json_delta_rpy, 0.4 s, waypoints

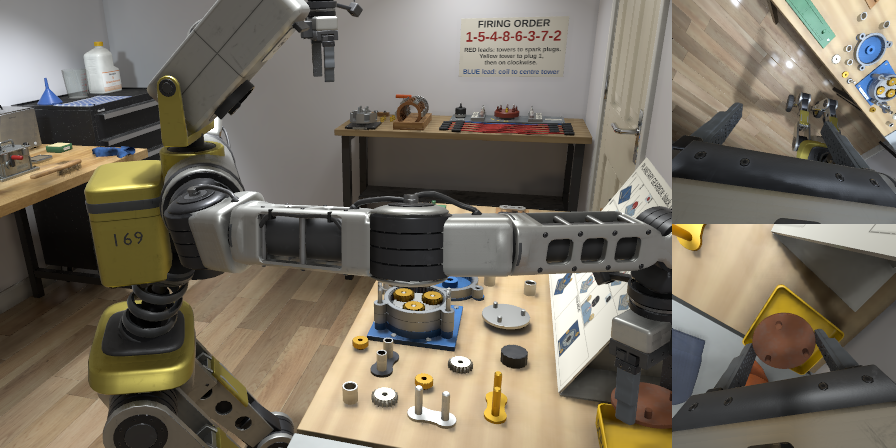R 555 -479 908, 5 -2 -100, 94 33 4, 83. L 339 340 1229, 0 0 -100, 0 -100 0, 110. Base. Camera 54 -972 1366, 21 91 -35, 97 -24 -3

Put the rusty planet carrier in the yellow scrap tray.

{"right": {"position": {"x": 7.6, "y": -6.8, "z": -15.9}, "rotation": {"roll": -0.1, "pitch": -0.4, "yaw": -0.3}, "grip": 0.66}, "left": {"position": {"x": -0.3, "y": 0.3, "z": 0.0}}, "base": {"forward": -0.2, "left": 0.0, "turn_left": 0.0}}
